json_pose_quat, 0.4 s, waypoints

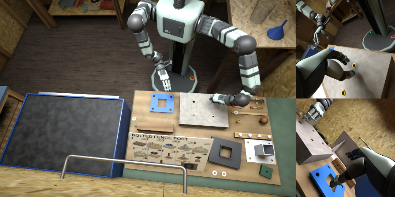R 446 102 131, 47 40 -79, 60 51 61, 81, tips 13 -10 103, 18 89 104, 3 90 105, -11 90 102. L 410 417 109, -1 0 -100, 11 99 0, 28, tips 13 -19 104, 19 -60 105, 5 -60 105, -8 -34 56. Base. Camera 911 286 1136, -31 -24 -92, -43 90 -9
{"right": {"position": [0.446, 0.102, 0.131], "rotation": [0.137, 0.396, 0.859, 0.294], "gripper": 0.081, "thumb": [0.013, -0.010, 0.103], "index": [0.018, 0.089, 0.104], "middle": [0.003, 0.090, 0.105], "ring": [-0.011, 0.090, 0.102]}, "left": {"position": [0.410, 0.417, 0.109], "rotation": [0.004, -0.057, -0.998, 0.000], "gripper": 0.028, "thumb": [0.013, -0.019, 0.104], "index": [0.019, -0.060, 0.105], "middle": [0.005, -0.060, 0.105], "ring": [-0.008, -0.034, 0.056]}, "base": [0.000, 0.000, 0.000]}

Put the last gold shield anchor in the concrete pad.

{"right": {"position": [0.446, 0.103, 0.131]}, "left": {"position": [0.430, 0.502, 0.112], "rotation": [0.003, 0.179, -0.984, 0.001], "gripper": 0.030, "ring": [-0.008, -0.034, 0.055]}}
